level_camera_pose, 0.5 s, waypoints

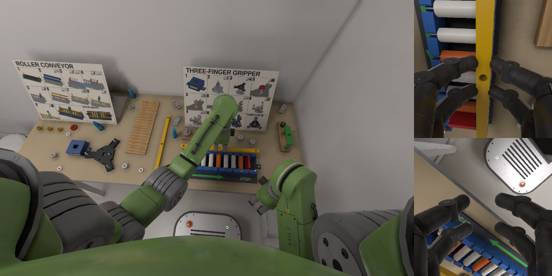R 194 651 106, 0 100 0, -77 0 -64, 26, tips 18 -21 146, 18 21 147, -18 21 146, -18 -21 146. L 56 716 334, -1 99 -12, 8 12 99, 10, tips 18 13 146, 18 -13 146, -18 -13 146, -18 14 146. Base. Camera 812, 0 88 47, 100 0 0
R548663277500600500423500436026t500500500i500500500m500500500r500500500 L514679333499599488508512599010t500500500i500500500m500500500r500500500 B500500500

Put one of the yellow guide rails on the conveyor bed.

R549663277500600500423500436026m500499500r500501500 L514683333499599489508511599000t500483492i500525488m500523489r500476488
